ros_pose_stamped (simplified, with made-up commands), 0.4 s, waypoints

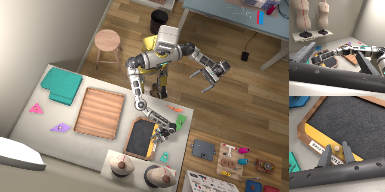R 576 -212 36, 10 -63 -77, -99 -16 1, 30. L 377 96 501, 21 -96 -17, -98 -20 -6, 110. Base. Camera 702 -506 1648, -29 20 -94, 34 94 10
right_pose: {position: {x: 0.5760, y: -0.2124, z: 0.0365}, orientation: {x: 0.716, y: -0.608, z: 0.257, w: 0.225}}
right_gripper: {position: 0.0296}
left_pose: {position: {x: 0.3766, y: 0.0961, z: 0.5006}, orientation: {x: 0.582, y: -0.499, z: 0.513, w: 0.386}}
left_gripper: {position: 0.1100}
base: {forward: 0.0000, left: 0.0000, turn_left: 0.000}

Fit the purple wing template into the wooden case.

right_pose: {position: {x: 0.5759, y: -0.2147, z: 0.0504}, orientation: {x: 0.717, y: -0.608, z: 0.257, w: 0.224}}
right_gripper: {position: 0.0334}
left_pose: {position: {x: 0.3814, y: 0.0957, z: 0.4857}, orientation: {x: 0.588, y: -0.504, z: 0.505, w: 0.381}}
left_gripper: {position: 0.0700}
